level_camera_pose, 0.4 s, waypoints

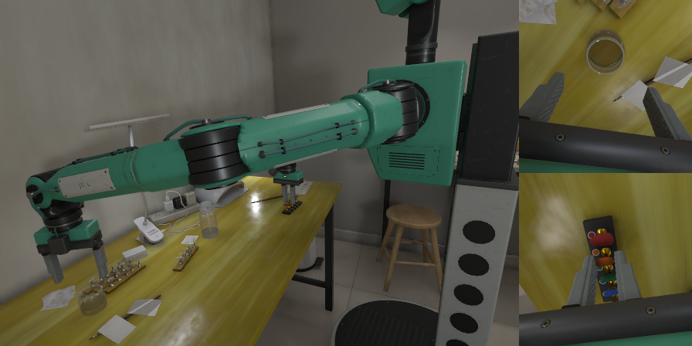R 88 437 1050, 1 100 0, -85 1 53, 20. L -434 371 542, 1 100 -1, 100 -1 9, 88. Base. Camera 1234, -2 29 96, 100 7 0
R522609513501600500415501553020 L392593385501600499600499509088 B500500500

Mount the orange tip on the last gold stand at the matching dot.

R522609513501600500415501553035
